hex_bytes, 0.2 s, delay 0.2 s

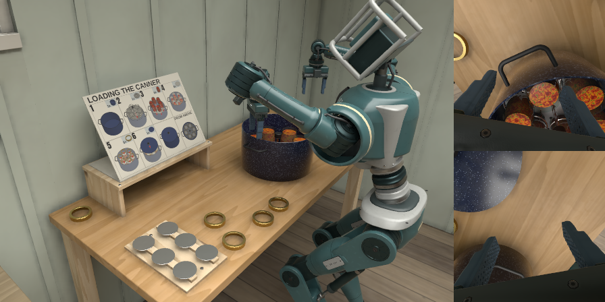R 419 515 1666, 1 100 0, 100 -1 3, 80. L 116 550 1261, -1 100 -1, -23 1 97, 80. Base. Camera 765, 0 45 89, 100 -1 0

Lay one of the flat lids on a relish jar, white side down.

800800800800800800461A096378B38017FA92E456800800800
